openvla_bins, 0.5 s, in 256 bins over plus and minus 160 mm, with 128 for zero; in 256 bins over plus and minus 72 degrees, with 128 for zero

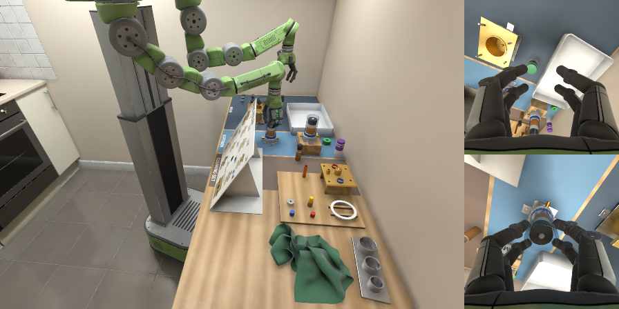R 198 -161 1198, 2 81 59, -34 -55 76, 36, tips 18 -26 146, 18 26 146, -18 26 146, -18 -26 146. L 287 -412 1321, 2 81 58, 95 -20 25, 45, tips 18 31 146, 18 -30 146, -18 -31 147, -18 32 146. Base. Camera 683, -2 -81 -59

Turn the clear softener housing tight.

128 128 128 129 166 156 43 128 128 128 128 128 128 128 128 128 128 128 128 128 128 128 128 128 128 92 128 128 128 128 128 128 128 128 128 128 128 128 128 128 128
